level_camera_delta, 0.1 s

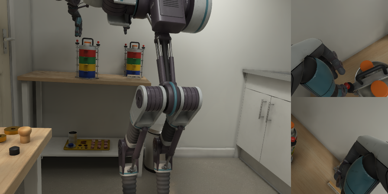R -144 -106 1745, 1 100 0, -42 1 91, 0, tips 29 53 100, 26 59 153, 8 54 93. L -489 -67 1740, 0 100 0, 14 0 -99, 24, tips 21 -36 153, 34 -80 154, 9 -80 154. Base. Camera 1023, 1 20 98, 100 -7 0

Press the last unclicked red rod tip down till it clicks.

R499500501500500499500t500501500i500501500m500500500 L499501500500500500501t500500500i500500500m500500500 B500500500
